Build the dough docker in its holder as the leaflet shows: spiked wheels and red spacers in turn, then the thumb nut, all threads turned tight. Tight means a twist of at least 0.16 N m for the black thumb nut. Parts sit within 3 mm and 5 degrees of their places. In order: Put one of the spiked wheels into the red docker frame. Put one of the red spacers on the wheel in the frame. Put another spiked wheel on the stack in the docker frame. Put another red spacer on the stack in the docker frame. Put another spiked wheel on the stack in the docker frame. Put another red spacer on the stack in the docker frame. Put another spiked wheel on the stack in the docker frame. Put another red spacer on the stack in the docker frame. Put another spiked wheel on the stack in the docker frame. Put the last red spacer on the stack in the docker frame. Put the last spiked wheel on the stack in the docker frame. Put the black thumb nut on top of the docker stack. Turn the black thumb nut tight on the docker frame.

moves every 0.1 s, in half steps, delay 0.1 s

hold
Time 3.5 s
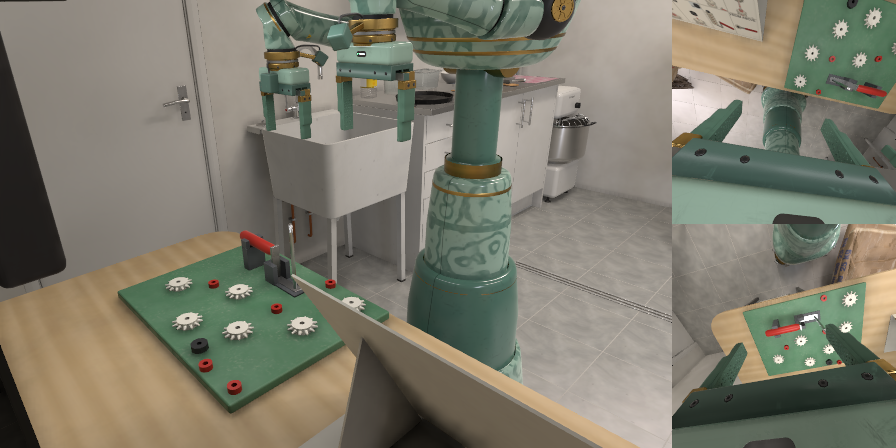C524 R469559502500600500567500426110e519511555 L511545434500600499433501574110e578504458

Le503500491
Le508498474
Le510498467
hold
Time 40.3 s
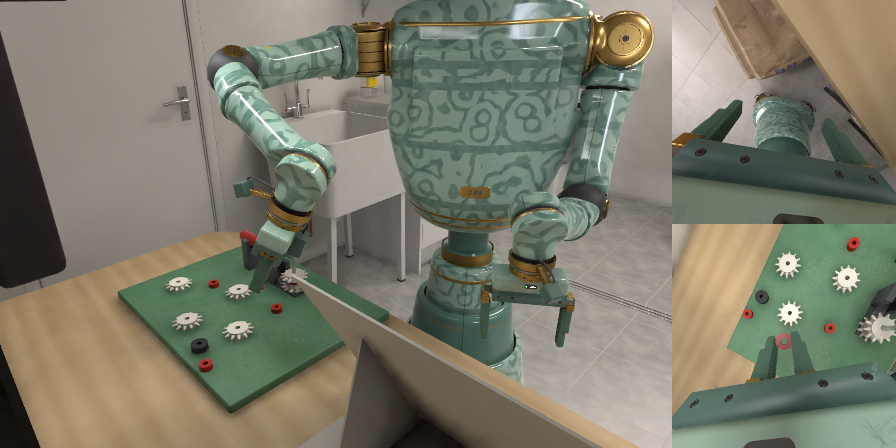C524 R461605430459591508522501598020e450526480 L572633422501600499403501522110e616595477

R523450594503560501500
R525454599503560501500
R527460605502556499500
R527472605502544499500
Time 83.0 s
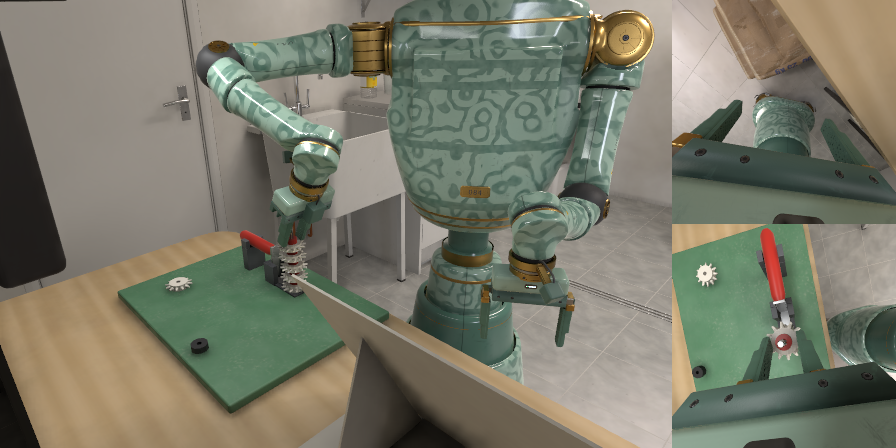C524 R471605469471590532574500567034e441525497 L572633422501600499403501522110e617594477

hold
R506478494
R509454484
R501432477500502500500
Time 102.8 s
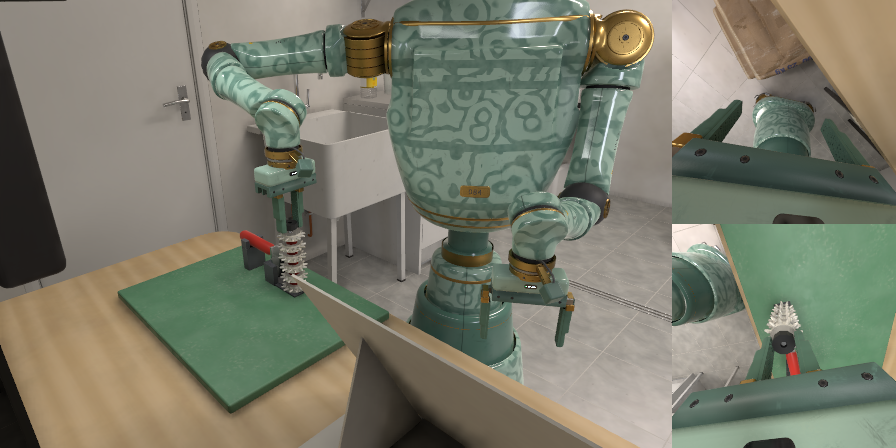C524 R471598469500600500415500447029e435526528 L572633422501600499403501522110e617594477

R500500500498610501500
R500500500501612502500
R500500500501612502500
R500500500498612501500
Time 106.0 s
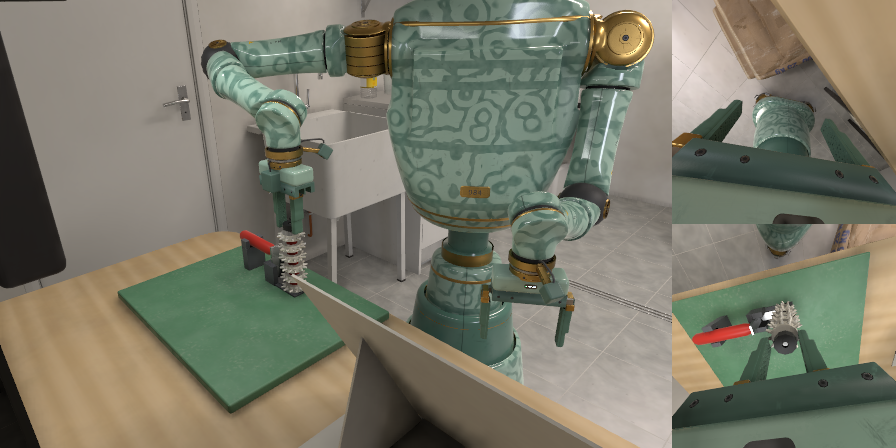C524 R471599469500600500581500441039e435526528 L572633422501600499403501522110e617595477

R502500499500388500500
R500498500500388500500
R500498500500386500500
R501500502500386500500
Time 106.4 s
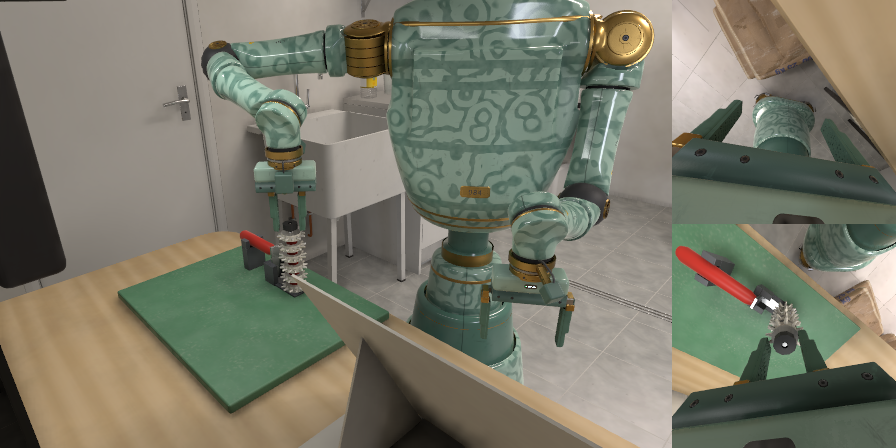C524 R471599469500600500599500510039e435526528 L572633422501600499403501522110e617595477

R500500500501388502500
R500500500501388502500
R500498500500388500500
R500498500500388500500e499494498
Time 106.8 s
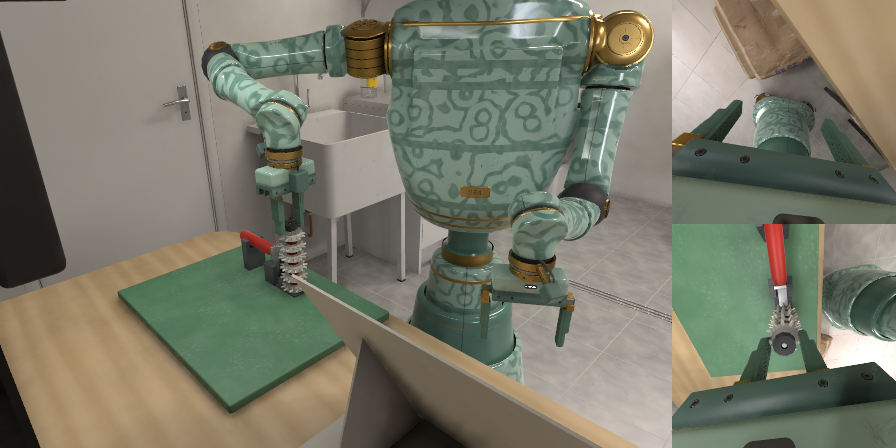C524 R471599468500600500559500581039e435526528 L572633422501600499403501522110e617595477

R501500502501388502500
R500498500501388502500
R501500502502388499500
R501500502502388499500
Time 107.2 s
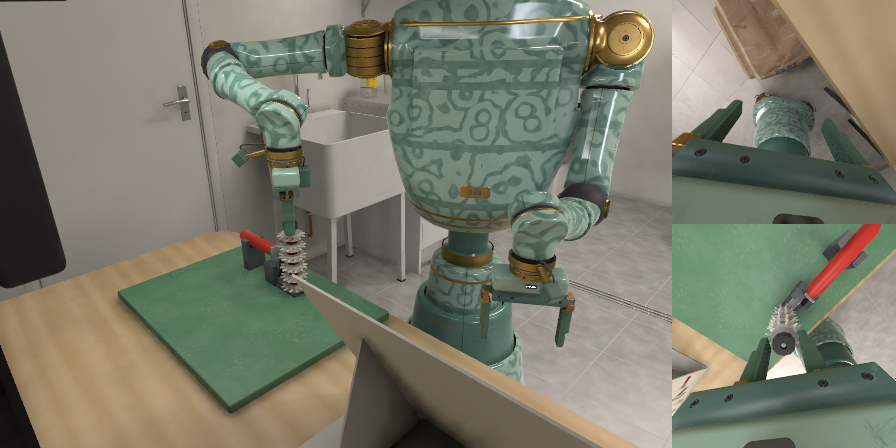C524 R471599469500600500480500598039e435526528 L572633422501600499403501522110e617595477

R502498499500388500500
R502498499500388500500
R500500500500388500500
R501500502500388500500
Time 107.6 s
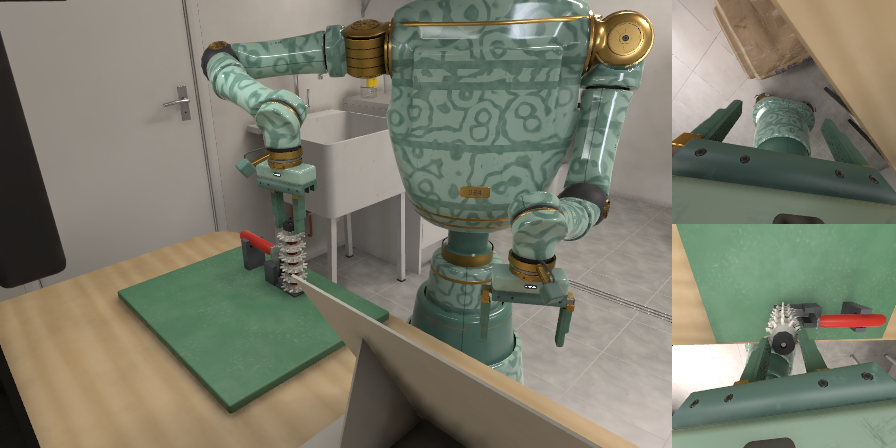C524 R471598468500600500414500551039e435526528 L572633422501600499403501522110e617595477

R501500502500386500500
R500498500500386500500
R500500500500388500500
R500500500500388500500
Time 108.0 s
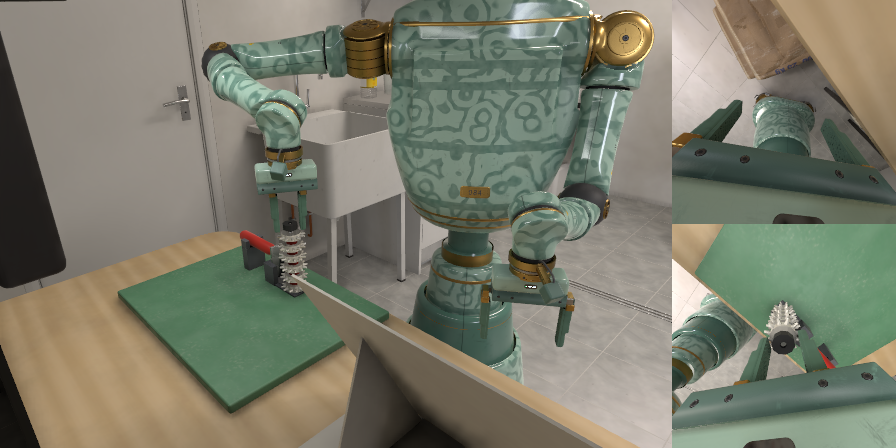C524 R471599469500600500405500470039e435527528 L572633422501600499403501522110e617595477

R500498500500396500500e499494498
R501498502500434500500
R500498500500476500500
hold
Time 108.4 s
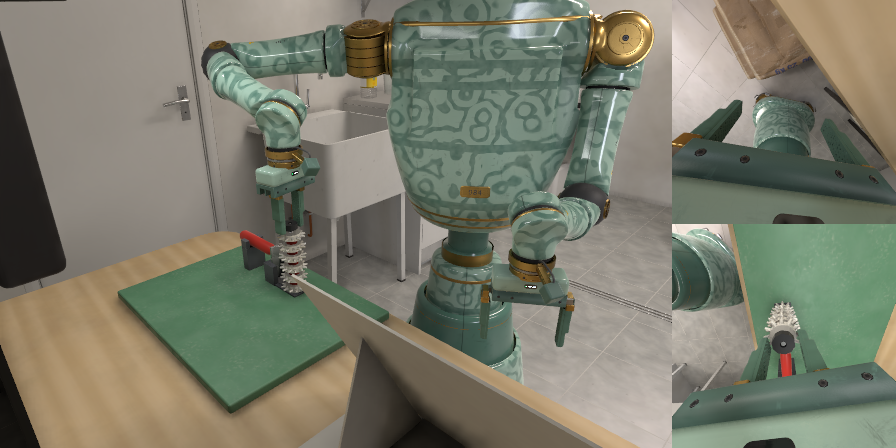C524 R471599469500600499438500421039e435526528 L572633422501600499403501522110e617595477

hold
R503500501500500500485
hold
hold
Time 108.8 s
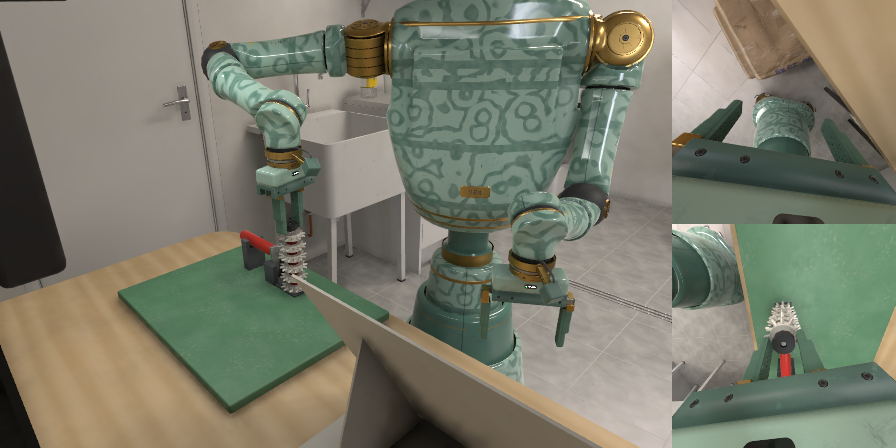C524 R471599469500600500439500421027e435526528 L572633422501600499403501522110e617595477

R500498500
R500498500500508500500
R500500500500546500496
R500500500500588500500
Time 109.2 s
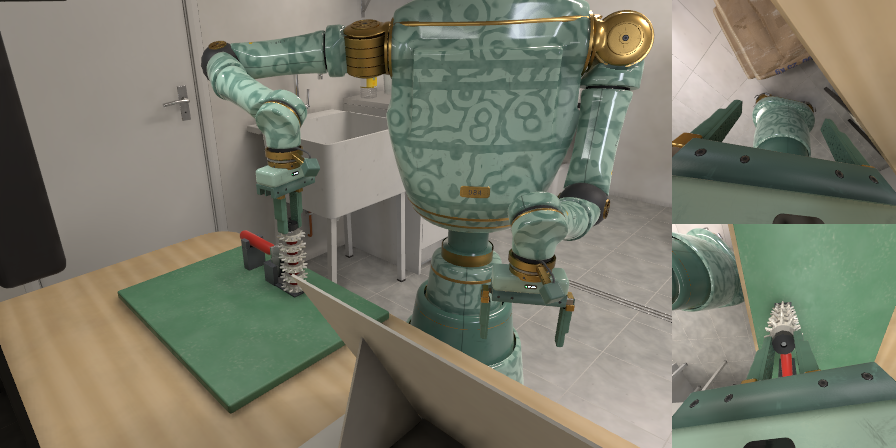C524 R471599469500600500434500425027e435526528 L572633422501600499403501522110e617595477

R500500500498608501500
R500500500498612501500
R500500500498612501500
R500500500500612500500
